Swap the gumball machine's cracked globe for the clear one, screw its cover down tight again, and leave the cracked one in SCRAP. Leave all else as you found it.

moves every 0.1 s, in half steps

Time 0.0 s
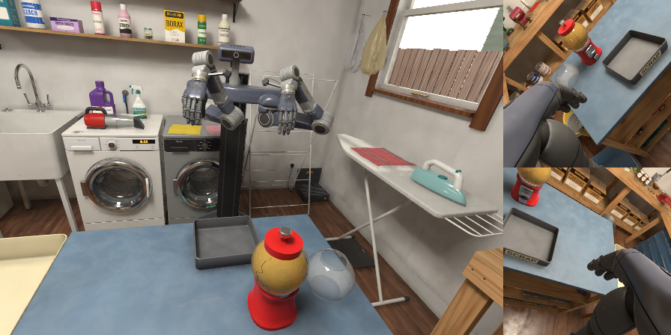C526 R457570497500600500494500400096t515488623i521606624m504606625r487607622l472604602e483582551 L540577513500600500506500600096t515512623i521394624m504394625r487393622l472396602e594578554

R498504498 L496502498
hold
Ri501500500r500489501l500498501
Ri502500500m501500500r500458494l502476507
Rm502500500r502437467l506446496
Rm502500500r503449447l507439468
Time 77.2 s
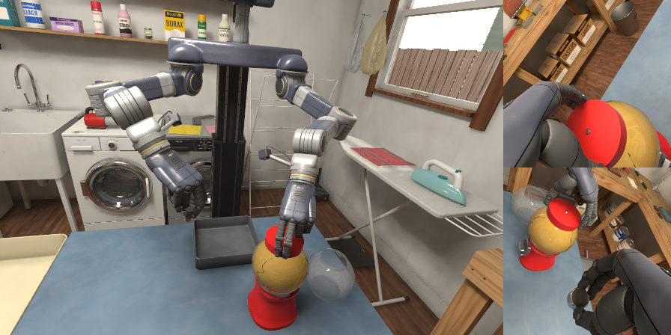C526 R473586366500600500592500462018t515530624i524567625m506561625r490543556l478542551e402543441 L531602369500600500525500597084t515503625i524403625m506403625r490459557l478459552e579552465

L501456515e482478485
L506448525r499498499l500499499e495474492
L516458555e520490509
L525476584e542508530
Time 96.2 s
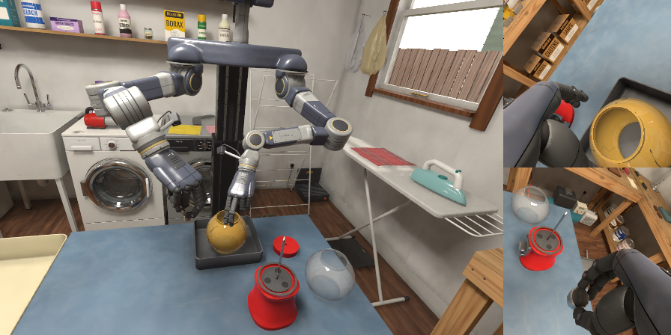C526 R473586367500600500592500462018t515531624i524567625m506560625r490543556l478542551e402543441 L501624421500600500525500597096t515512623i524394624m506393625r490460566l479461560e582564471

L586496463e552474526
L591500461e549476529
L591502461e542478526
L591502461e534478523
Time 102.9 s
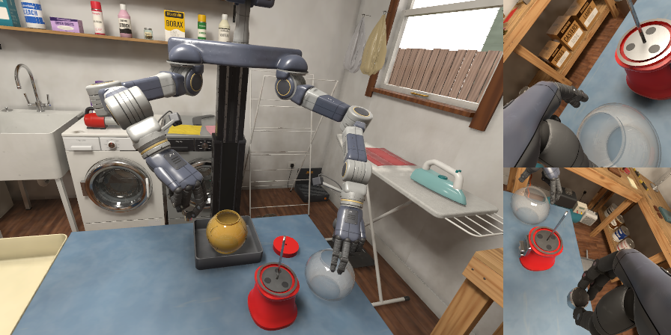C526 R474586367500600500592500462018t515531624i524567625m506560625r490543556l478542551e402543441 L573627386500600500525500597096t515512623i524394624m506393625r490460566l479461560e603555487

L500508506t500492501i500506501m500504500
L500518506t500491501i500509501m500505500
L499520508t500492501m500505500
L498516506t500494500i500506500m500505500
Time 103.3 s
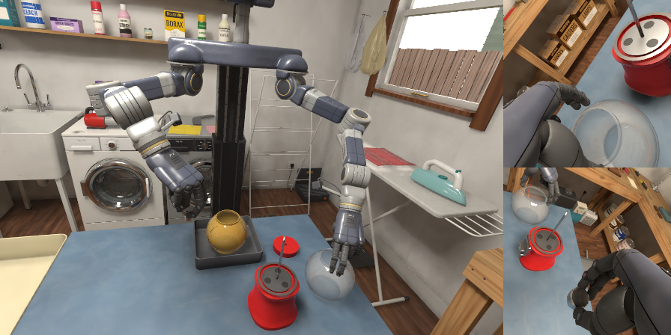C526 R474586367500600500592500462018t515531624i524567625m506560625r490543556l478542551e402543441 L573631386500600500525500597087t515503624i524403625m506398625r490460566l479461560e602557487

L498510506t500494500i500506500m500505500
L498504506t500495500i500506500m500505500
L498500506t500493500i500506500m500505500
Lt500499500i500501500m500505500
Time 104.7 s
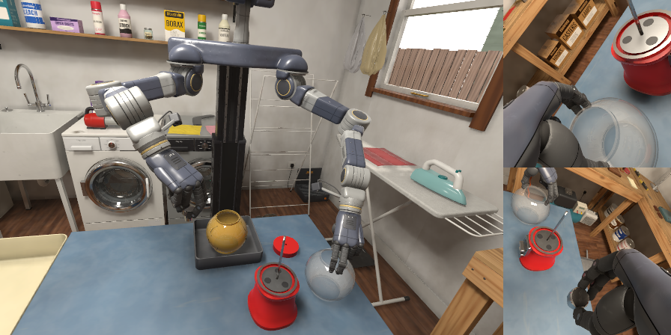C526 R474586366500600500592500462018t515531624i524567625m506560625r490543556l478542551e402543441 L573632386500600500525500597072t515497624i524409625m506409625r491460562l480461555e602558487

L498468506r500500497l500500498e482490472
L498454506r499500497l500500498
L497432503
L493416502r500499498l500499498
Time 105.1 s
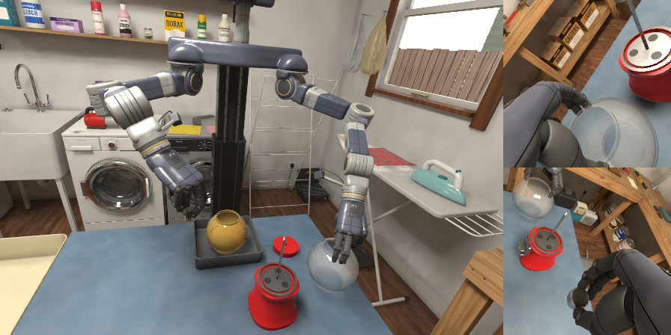C526 R474586367500600500592500462018t515531624i524567625m506560625r490543556l478542551e402543441 L573620386500600500525500597072t515497624i524409625m506409625r490460559l479461553e604552488

L489400500e489456471
L485394501e486452467
L476392496r499499499l500499499e479456465
L467396490e468460452
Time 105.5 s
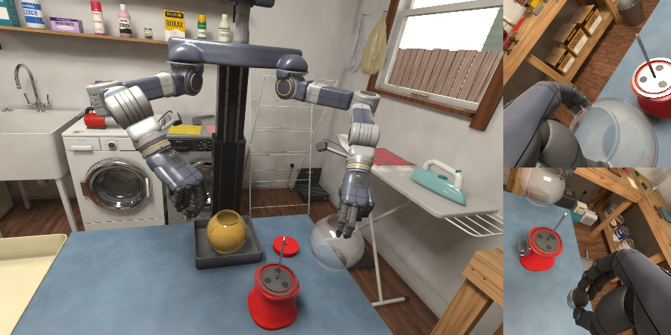C526 R474585367500600500592500462018t515531624i524567625m506560625r490543556l478542551e402543441 L569597384500600500525500597072t515497624i524409625m506409625r490459557l479459552e606539487

L456402486e462464448
L449406483r500499499l500499499e454464445
L445406482e445462440
L443408481e441472440
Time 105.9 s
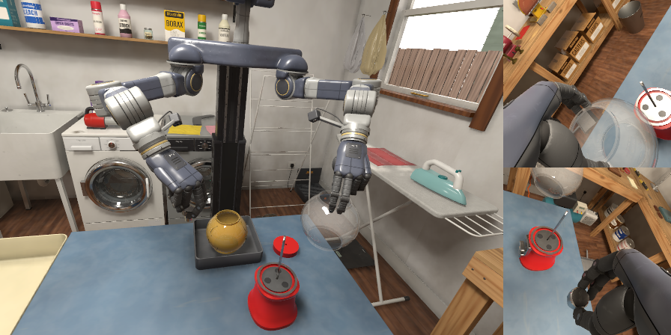C526 R474586367500600500592500462018t515531624i524567625m506560625r490543556l478542551e402543441 L558577379500600500525500597072t515497624i524409625m506409625r490458556l478458551e601527480

L434418478r500498499e432476437
L424434474e419478430
L413460470
L407482468
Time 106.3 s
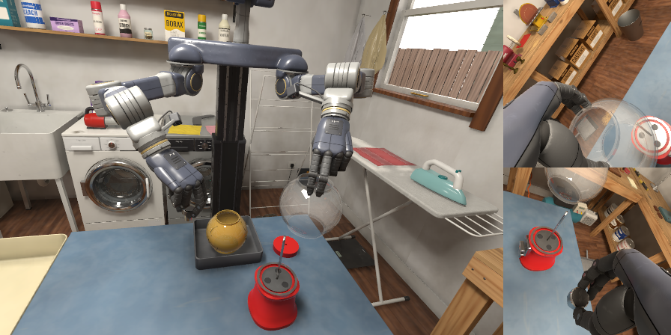C526 R473585367500600500592500462018t515531624i524567625m506560625r490543556l478542551e402543441 L540565372500600501525500597072t515497624i524409625m506409625r490457556l478458551e589520471

L423500476
L448506485
L475502497
hold
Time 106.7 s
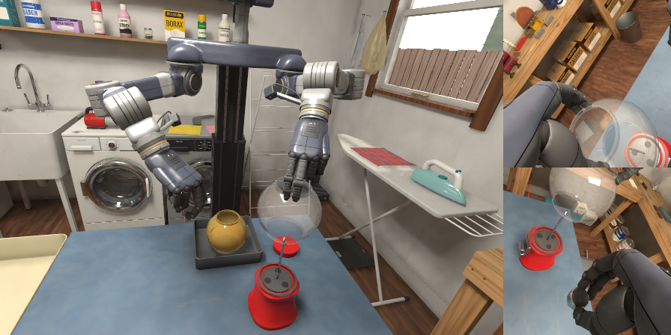C526 R473586366500600500592500462018t515531624i524567625m506560625r490543556l478542551e402543441 L530565368500600501525499597072t515497624i524409625m506409625r490457556l478458551e579521464

hold
L502498507
hold
hold
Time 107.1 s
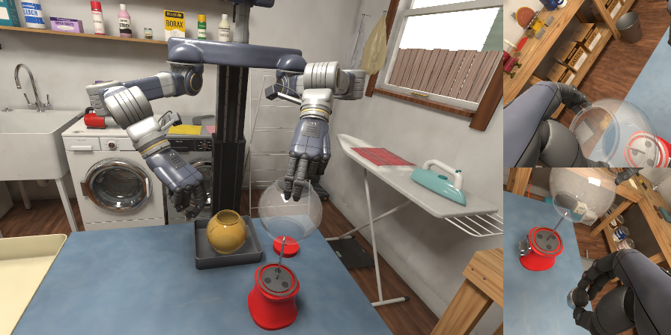C526 R473586367500600500592500462018t515531624i524567625m506560625r490543556l478542551e402543441 L531566368500600500525500597072t515497624i524409625m506409625r490457556l478458551e579521464

L500518506e473522482
L500542506e473532480
L502568507e476550478
L502588505e476564478
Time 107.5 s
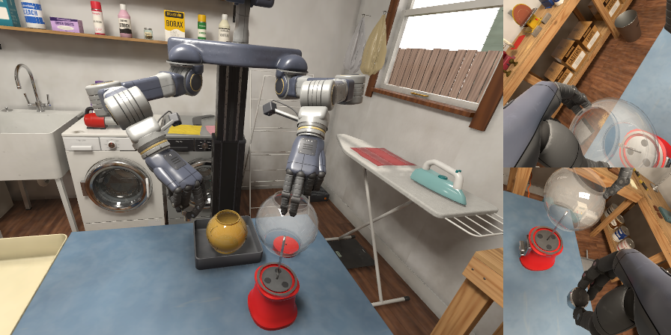C526 R473586367500600500592500462018t515531624i524567625m506560625r490543556l478542551e402543441 L531577368500600501525500597072t515497624i524409625m506409625r490457556l478458551e580524464

L502596505t500476498e472566477
L500588506
L499568508
L499552508
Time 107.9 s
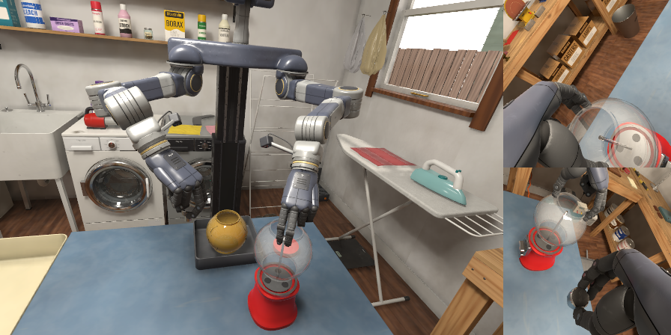C526 R473586366500600500592500462018t515531624i524567625m506560625r490543556l478542551e402543441 L531596368500600501525499597072t514497624i524409625m506409625r490457556l478458551e581534463

L499536508
L499526508
L500518506
L500514506
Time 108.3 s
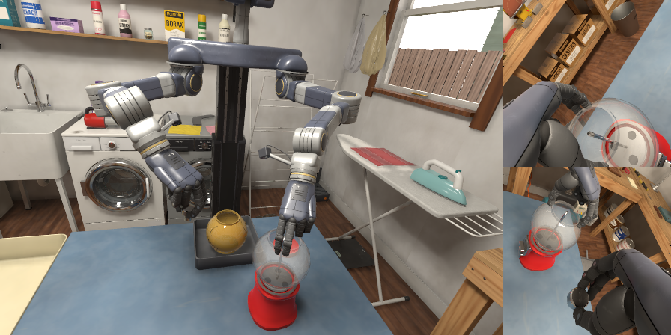C526 R473586367500600500592500462018t515531624i524567625m506560625r490543556l478542551e402543441 L531602368500600500525500597072t514497624i524409625m506409625r490457556l478458551e580538463

L500506506
L499502508
L499500508
hold
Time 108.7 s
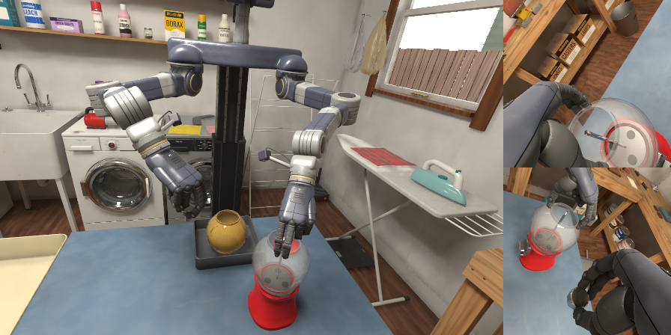C526 R473586366500600500592500462018t515531624i524567625m506560625r490543556l478542551e402543441 L531603368500600500525500597072t514497624i524409625m506409625r490457556l478458551e580539463

hold
hold
hold
hold
L501496509t502476499
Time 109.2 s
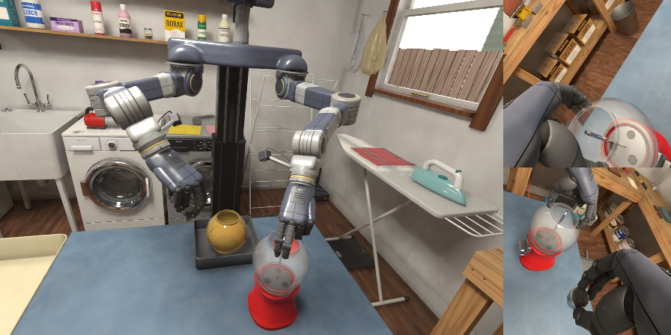C526 R473586366500600500592500462018t515531624i524567625m506560625r490543556l478542551e402543441 L531603368500600500525500597072t514497624i524409625m506409625r490457556l478458551e580539463

hold
hold
hold
L500498506
L500500506
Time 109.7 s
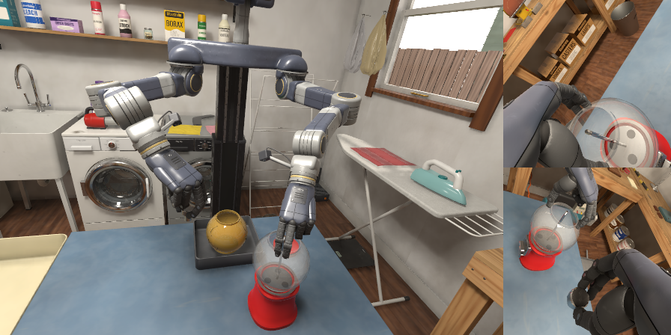C526 R473586367500600500592500462018t515531624i524567625m506560625r490543556l478542551e402543441 L531603368500600500525500597072t514497624i524409625m506409625r490457556l478458551e580539463

L499502508
L499502508
L499502508
L499502508e468514484
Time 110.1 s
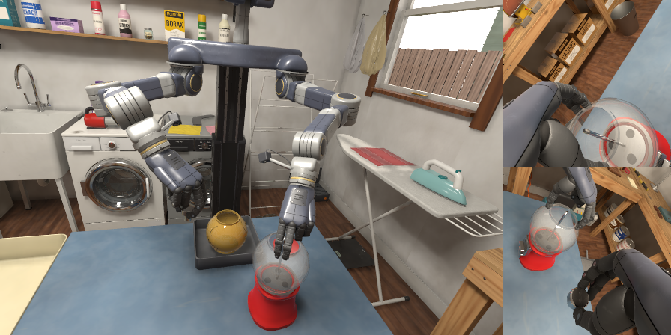C526 R473586367500600500592500462018t515531624i524567625m506560625r490543556l478542551e402543441 L531605368500600500525500597072t514497624i524409625m506409625r490457556l478458551e580540463

L499504508
L498502506
hold
hold
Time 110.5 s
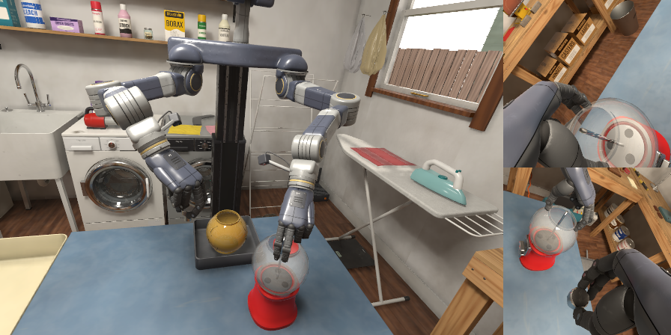C526 R473586366500600500592500462018t515531624i524567625m506560625r490543556l478542551e402543441 L531606368500600500525500597072t515497624i524409625m506409625r490457556l478458551e580540463

hold
Rt502516495i498488496m499497499 Lt501488500i500506500m500506499
Lt500501500i500501500m500501500
Lt500501500i500498500m500498500
Lt500502500i500497500m500497500
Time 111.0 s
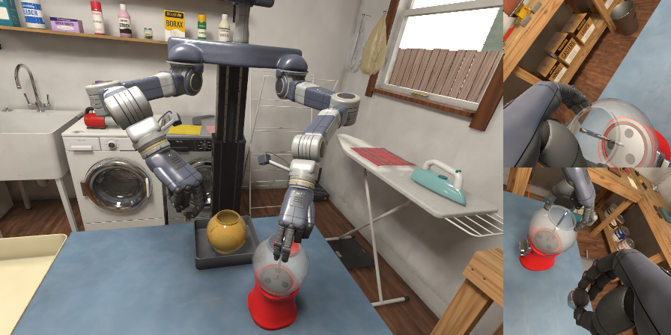C526 R473586367500600500592500462018t514531624i524567625m505560625r490543556l478542551e402543441 L531606368500600500525500597076t515499624i524408625m506408625r490457556l478458551e580540463

Lt500502500i500496500m500496500
Lt500507500i500493500m500493500r500501502l500501501
Lt500513498i499488499m500487500r500504504l501502505
Lt500511499r500501505l500501504
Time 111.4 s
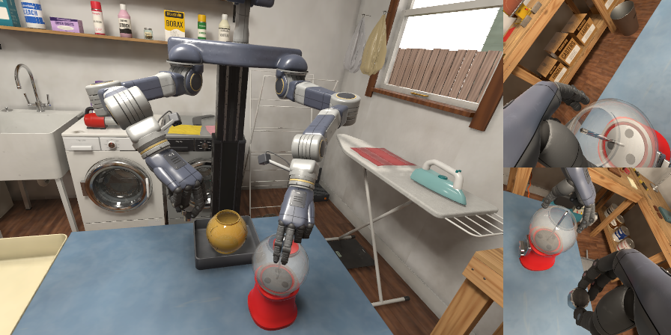C526 R473586367500600500592500462018t514531624i524567625m505560625r490543556l478542551e402543441 L531606368500600500525500597096t514509623i524397625m506397625r490459558l478460553e580539463

Lr500501503l501502504
Lt501501500r500499504l500501504
Lr500500504l501501504
hold
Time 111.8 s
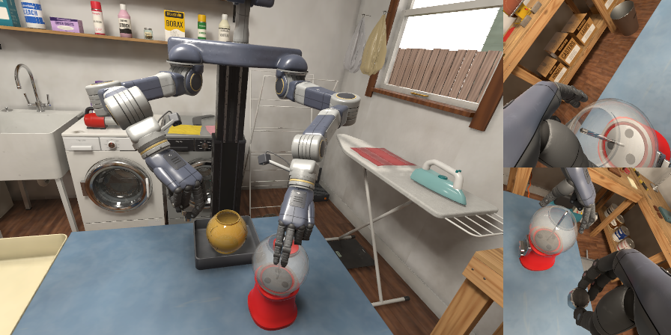C526 R473586367500600500592500462018t514531624i524567625m505560625r490543556l478542551e402543441 L531606368500600500525500597096t515512623i524394624m506394625r490459563l478461558e580539463

Lr500500502
Ll500500501
Lr500501501
L500498506r500501501
hold
L499498508r500500501
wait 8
L500494506
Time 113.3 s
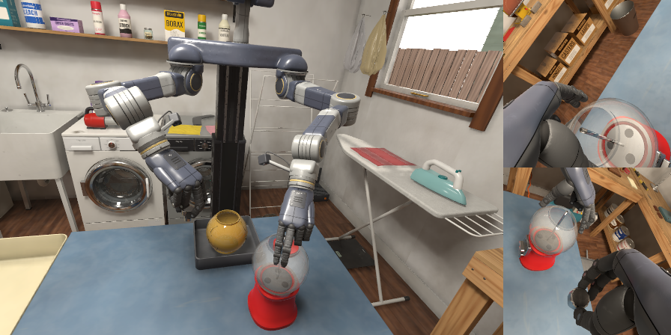C526 R473586367500600500592500462018t514531624i524567625m505560625r490543556l478542551e402543441 L531606368500600500525500597096t515512623i524394624m506394625r490460566l479461560e580540463

L500490506
L499480508
L499470508
L502458513
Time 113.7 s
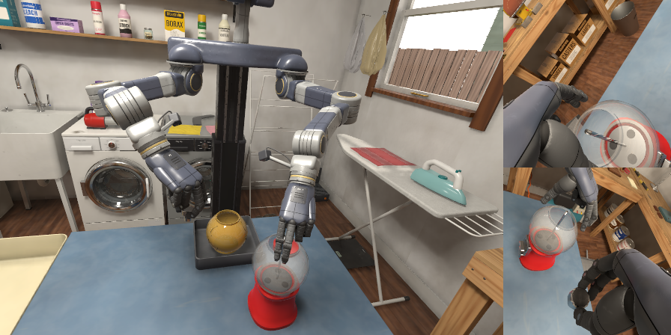C526 R473586367500600500592500462018t514531624i524567625m505560625r490543556l478542551e402543441 L531602368500600500525500597096t515512623i524394624m506394625r490460566l479461560e580538463

L506448525
L513450547e516484508
L521468576e536480524
L527486595
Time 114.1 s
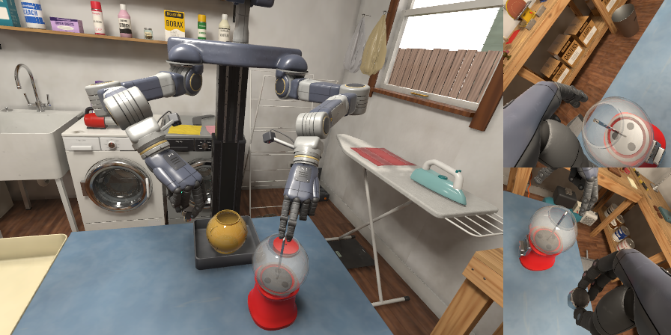C526 R473586366500600500592500462018t514531624i524567625m505560625r490543556l478542551e402543441 L534593378500600500525500597096t515512623i524394624m506394625r490460566l479461560e589530469

L529500602
L529516600
L526530597e537512539
L524546592
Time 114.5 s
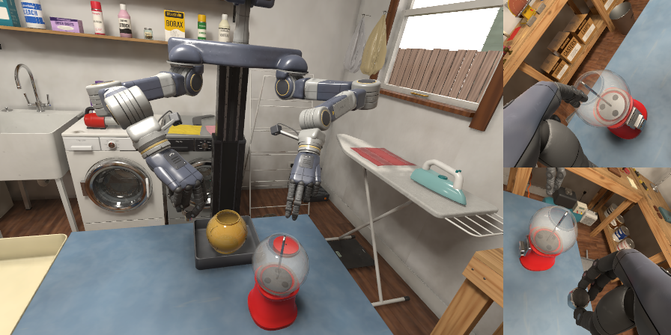C526 R474586367500600500592500462018t514531624i524567625m505560625r490543556l478542551e402544441 L540596399500600500525501597096t515512623i523394624m506394625r490460566l479461560e603528482

L522562580
L517576570
L514588561e508558514
L512592553e504562512
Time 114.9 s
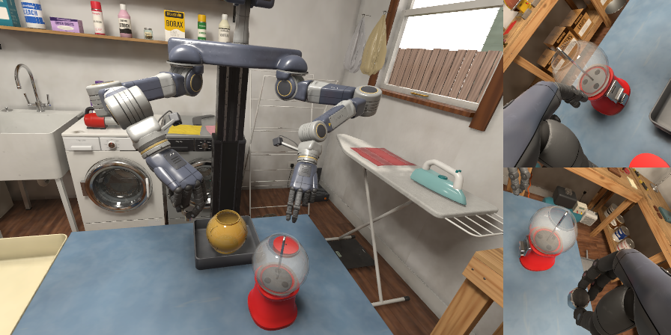C526 R474585367500600500592500462018t514531624i524567625m505560625r490543556l478542551e402543441 L544611414500600500524500597096t515512623i523394624m506394625r490460566l479461560e609538492

L512594553e500566513
L511596551e497566514
L510598544e490570511
L508600535e483568505
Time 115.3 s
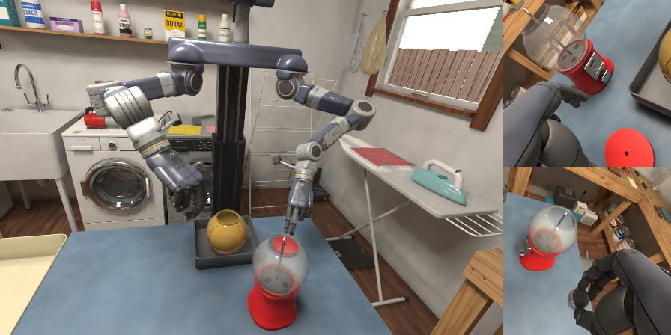C526 R474586367500600500592500462018t514531624i524567625m505560625r490543556l478542551e402543441 L547632423500600500524500597096t515512623i523394624m506394625r490460566l479461560e611554500

L506602525e476564496
L503592516e473554488
L500570511e475536480
L499542508
